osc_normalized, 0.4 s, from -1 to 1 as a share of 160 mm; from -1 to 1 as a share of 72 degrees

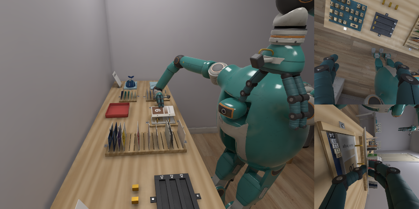R 309 -462 86, 24 95 -21, 7 20 98, 0, tips 0 -7 145, 12 7 146, -12 7 146. L 328 292 407, 0 0 -100, 0 -100 0, 126, tips 0 75 145, 12 -74 147, -12 -74 147. Base. Camera 707 560 580, -31 -86 -40, -94 34 0

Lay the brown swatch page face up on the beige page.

[0.041, 0.116, -0.016, 0.000, -0.007, 0.000, 1.00, 0.000, 0.000, 0.000, 0.000, 0.000, 0.000, 0.000, 0.000, 0.000, 0.000, 0.000, 0.000, 0.000, 0.000, 0.000, -1.00, 0.000, 0.000, 0.000, 0.000, 0.000, 0.000, 0.000, 0.000, 0.000, 0.000, 0.000, 0.000]
